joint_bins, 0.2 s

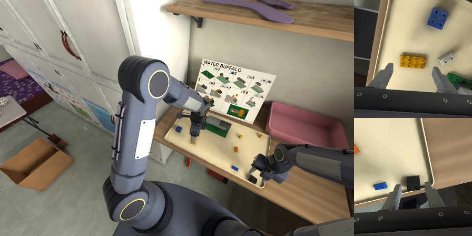R joints -5 19 -11 127 -28 35 37, 345 -243 888, 0 1 -100, -31 -95 -1, 47. L joints -28 41 -13 103 -15 44 126, 447 84 889, 0 0 -100, 99 11 0, 79. Torso joints 511. Base. Camera 43 27 1519, 59 23 -78, 37 -93 0

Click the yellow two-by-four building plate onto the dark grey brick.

128 128 128 128 128 128 128 108 128 129 128 129 128 126 128 182 128 128 128 128
